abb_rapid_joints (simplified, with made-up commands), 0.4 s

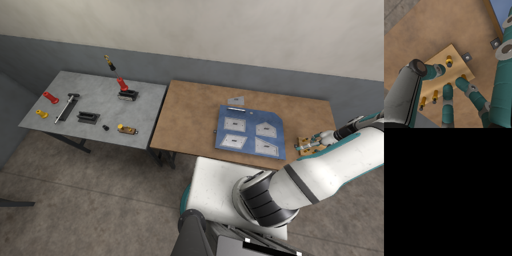R joints 49 48 97 0 36 -51, 427 -421 113, 0 1 -100, 100 4 0, 25, tips 0 -20 146, 111 -36 131, 12 17 147, -12 17 147, -113 -36 129. Torso joints 837. Base. Camera 2 190 923, 43 10 -90, 22 -98 -1
MoveAbsJ [48.6,47.7,96.6,0.0,35.8,-51.1], v10, fine, tool0;
g_MoveTo 25.2;
Set_thumb [0.0,-20.2,146.3];
Set_index [111.1,-35.7,130.9];
Set_middle [12.1,17.0,146.6];
Set_ring [-12.3,16.6,146.6];
Set_little [-112.7,-36.4,129.0];
Set_torso [837.0];
Set_base [0.0,0.0,0.0];

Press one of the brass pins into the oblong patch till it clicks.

MoveAbsJ [48.7,47.9,96.3,0.1,35.9,-51.4], v20, fine, tool0;
Set_thumb [0.0,-20.3,146.3];
Set_index [114.2,-36.6,127.6];
Set_middle [12.5,17.3,146.2];
Set_ring [-12.4,17.0,146.3];
Set_little [-113.3,-36.9,128.6];
Set_base [0.8,2.7,0.0];
